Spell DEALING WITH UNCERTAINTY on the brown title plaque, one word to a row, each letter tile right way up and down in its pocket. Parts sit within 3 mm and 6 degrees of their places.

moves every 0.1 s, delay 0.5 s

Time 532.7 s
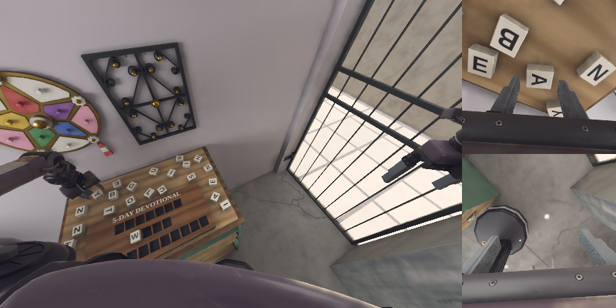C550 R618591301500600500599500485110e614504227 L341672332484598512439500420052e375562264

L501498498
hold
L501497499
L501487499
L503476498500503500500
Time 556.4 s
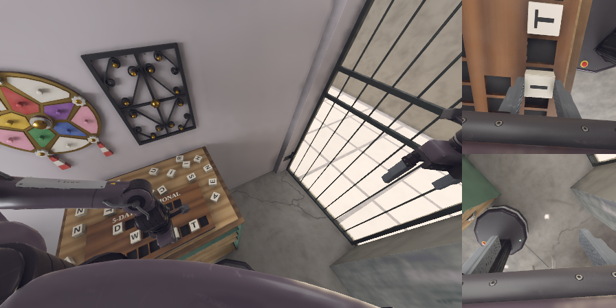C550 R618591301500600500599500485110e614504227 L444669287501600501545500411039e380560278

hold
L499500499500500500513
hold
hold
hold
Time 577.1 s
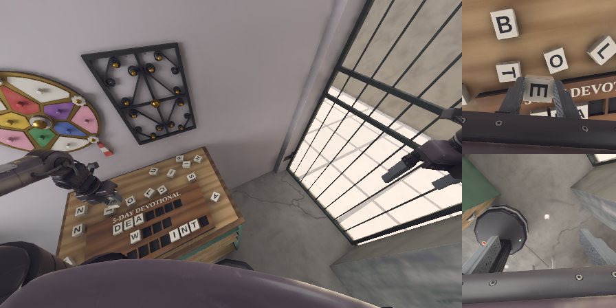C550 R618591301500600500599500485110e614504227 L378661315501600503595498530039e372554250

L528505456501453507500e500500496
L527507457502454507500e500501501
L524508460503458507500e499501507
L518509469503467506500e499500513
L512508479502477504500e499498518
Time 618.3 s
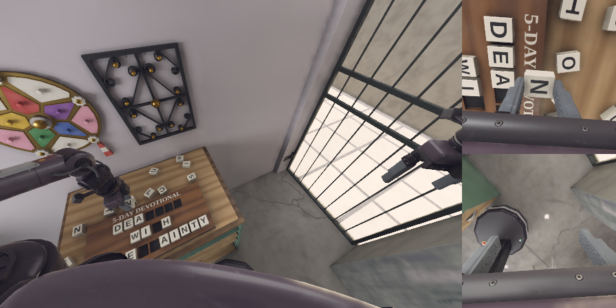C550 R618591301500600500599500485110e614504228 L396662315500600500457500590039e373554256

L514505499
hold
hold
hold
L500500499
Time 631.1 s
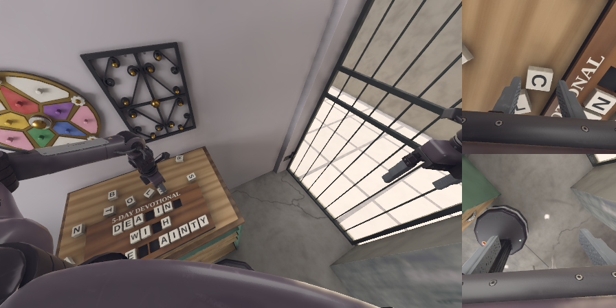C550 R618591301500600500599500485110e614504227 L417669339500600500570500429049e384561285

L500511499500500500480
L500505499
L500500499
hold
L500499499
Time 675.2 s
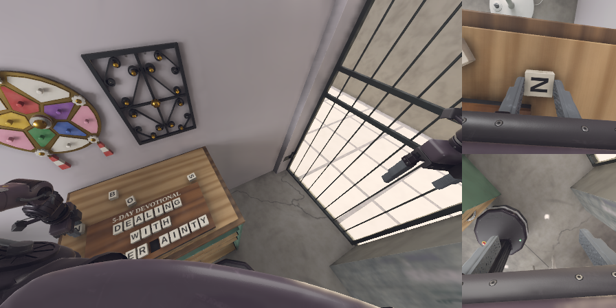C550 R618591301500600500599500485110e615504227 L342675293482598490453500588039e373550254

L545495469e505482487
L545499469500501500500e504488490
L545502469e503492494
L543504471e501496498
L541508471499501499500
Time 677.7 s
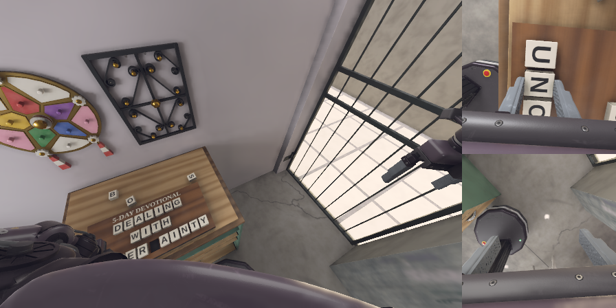C550 R618591302500600500599500485110e614504228 L391673261482598491456500590039e373538245

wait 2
L500498499
L500491499
L498485499500504499500
L492483500498518497500
L485484500496533495500
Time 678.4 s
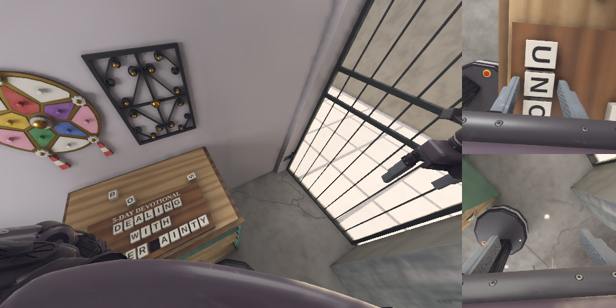C550 R618591302500600500599500485110e614504228 L391673261482598491456500590052e373538245

L479488500495542494500
L474492501494546494500e506484494
L472495501495547494500
L471497501496547494500
L472498501496547494500
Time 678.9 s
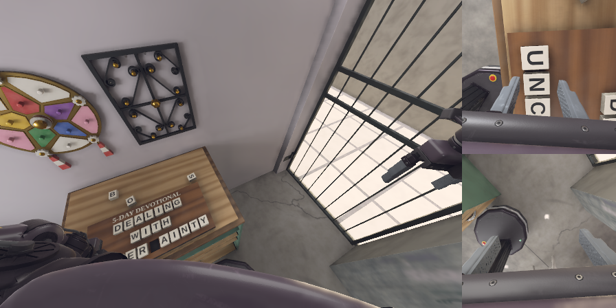C550 R618591302500600500599500485110e614504228 L388666261483598492474503596052e375532242

L472499501497548495500
L472501502498548495500
L472503501498547495500
L473505501499547496500
L474506501500547496500
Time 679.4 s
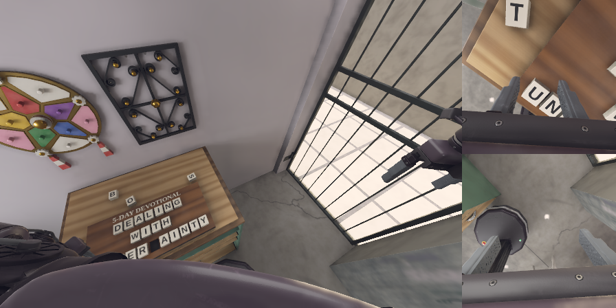C550 R618591302500600500599500485110e614504228 L374663262489599495558510581052e378523241

L476508501500545496500e496511509
L478509501500542497500
L484509500501533498500
L490507499501522499500
L496503499501510500500
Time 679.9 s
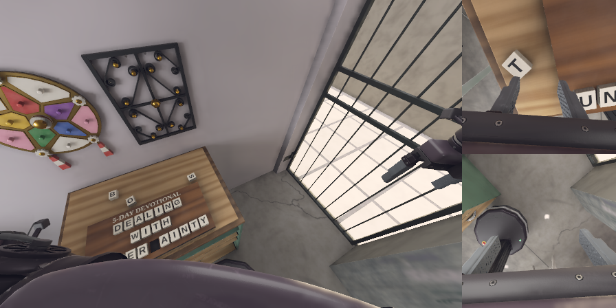C550 R618591302500600500599500485110e614504228 L358665263496600498600504504052e378523247

L500500499500503500500
hold
hold
hold
L501501499
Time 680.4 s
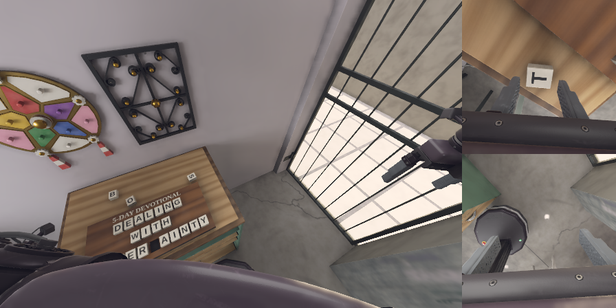C550 R618591302500600500599500485110e615504228 L349669264500600500584500445052e376529252

L501508499501499500500
L501516499
L501516499500499500500
L500511499500499500477
hold
L501500499
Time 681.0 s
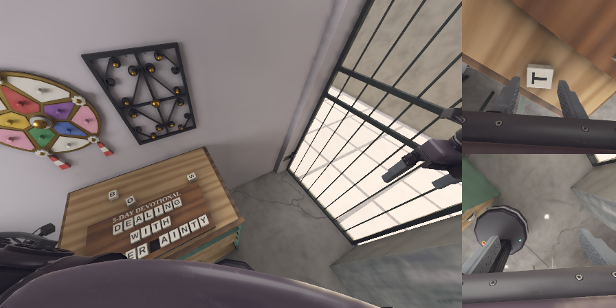C550 R618591302500600500599500485110e614504228 L349670263500600500583500445052e376529252

hold
hold
hold
L500498499
L501488499
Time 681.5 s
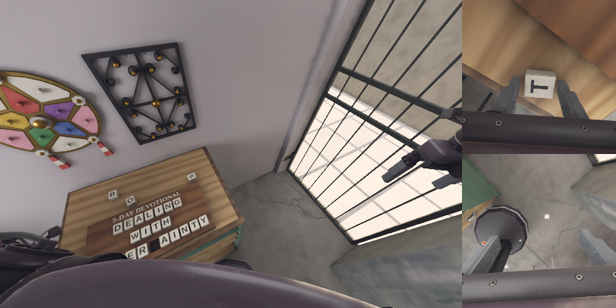C550 R618591302500600500599500485110e615504228 L349676263500600500584500446052e375535253

L504477499500501500500
L518472502500504500500
L536474506500508500500
L549480508500510501500
L555486510500511500500e508482497
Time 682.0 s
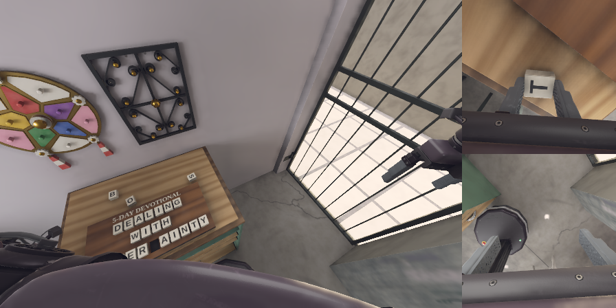C550 R618591302500600500599500485110e614504228 L349676263500600500584500446039e375535253

L558491510500511500500e505490497
L558495510500511500500
L558498510500511499500
L558500510500511499500
L559502511500511500500
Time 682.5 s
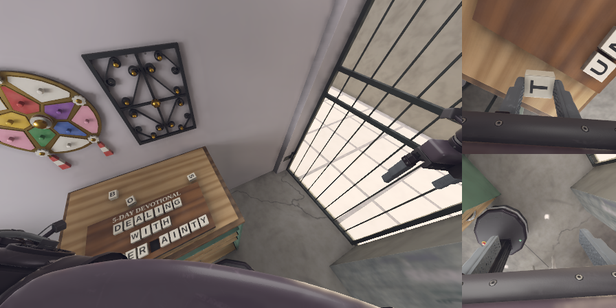C550 R618591302500600500599500485110e614504228 L363664266499600501578501438039e379521252

L558504511500511500500
L555506510500511500500
L550509509500510500500
L539510507500507500500
L526509504500505499500
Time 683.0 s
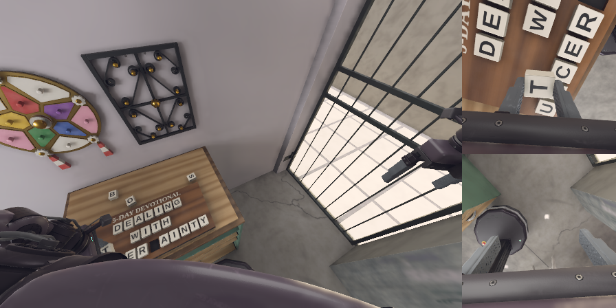C550 R618591302500600500599500485110e614504228 L395661272500600501563500422039e380520252

L513505502
L504502500500501500500
L500500499
hold
hold
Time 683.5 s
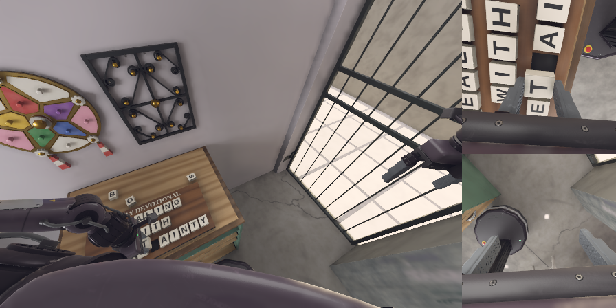C550 R618591302500600500599500485110e614504228 L423665278500600500547500412039e373543257

hold
hold
L499500498
hold
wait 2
L500506499
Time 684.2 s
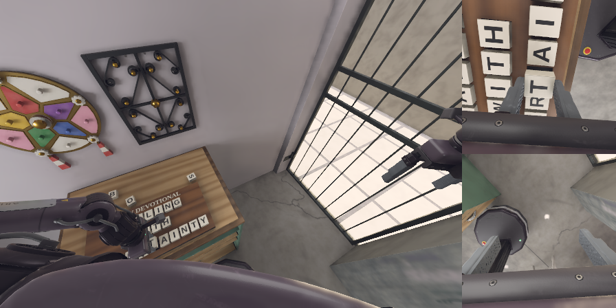C550 R618591302500600500599500485110e614504228 L427667279500600500545500411039e373548257

L500511499
L500510499
L499507500
L499507500
L500506499
L500504499
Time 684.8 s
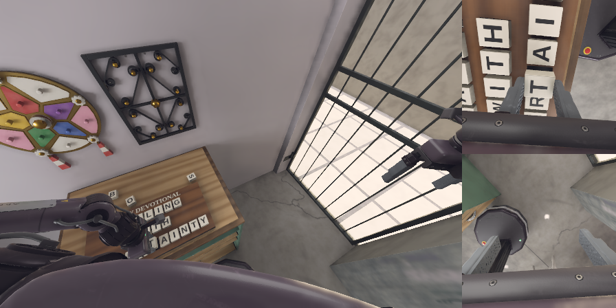C550 R618591302500600500599500485110e614504228 L427668279500600500545500411039e373549258

L500501499
hold
hold
L500501499500499500510
L500501499500499500507
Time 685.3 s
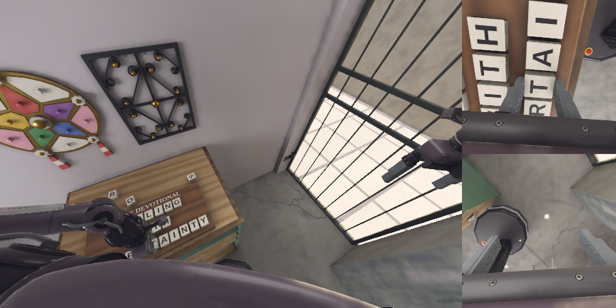C550 R618591302500600500599500485110e614504228 L427673279500600500545500411039e373553258

L500501499500500500500
hold
L500495499
L500487499
L496477502
L490467506
L482463513
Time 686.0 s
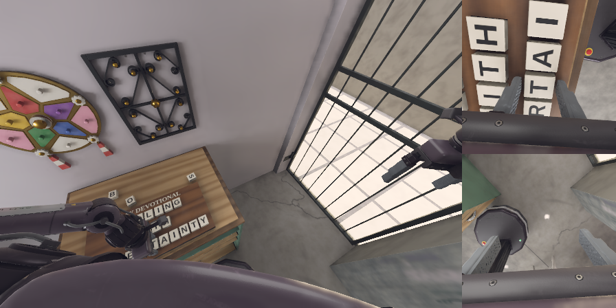C550 R618591302500600500599500485110e614504228 L427673279500600500545500411049e373554258

L473464519
L468468523e508462485
L466474525
L469482522
L475489517
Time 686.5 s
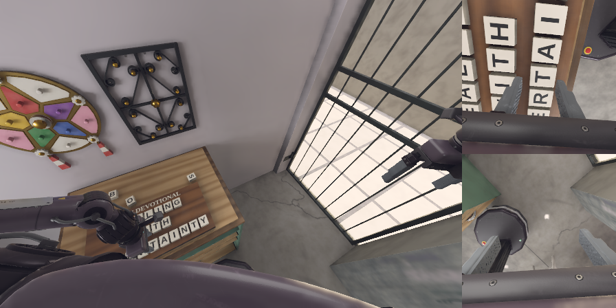C550 R618591301500600500599500485110e614504228 L425664280500600500545500411046e373543257

L485494511
L494498504
hold
hold
hold
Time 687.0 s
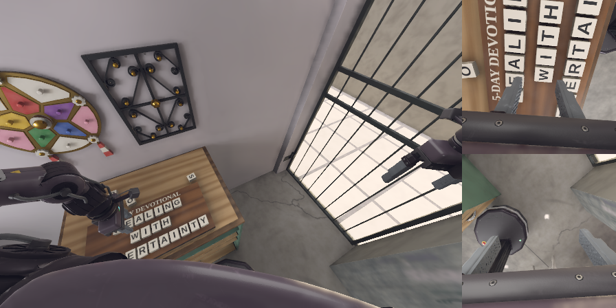C550 R618591302500600500599500485110e614504228 L408648292500600500545500411046e377525250

hold
hold
hold
hold
hold
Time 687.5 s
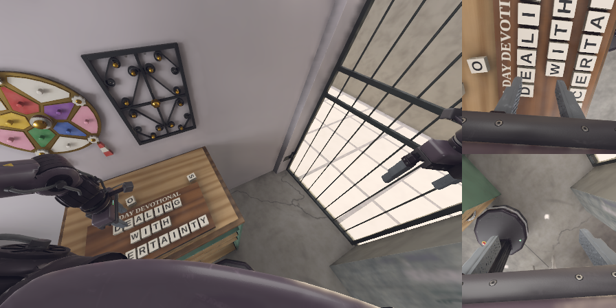C550 R618591301500600500599500485110e614504228 L404647295500600500545500411046e378524250

hold
hold
hold
hold
hold
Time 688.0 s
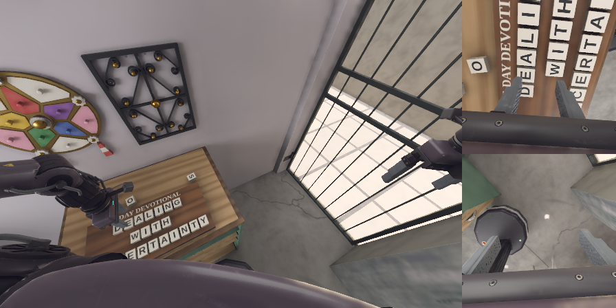C550 R618591301500600500599500485110e614504228 L404647295500600500545500411046e378524250

hold
hold
hold
hold
hold
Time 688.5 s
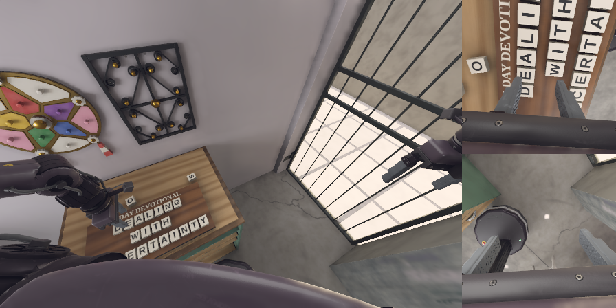C550 R618591301500600500599500485110e614504228 L404647295500600500545500411046e378524250

done
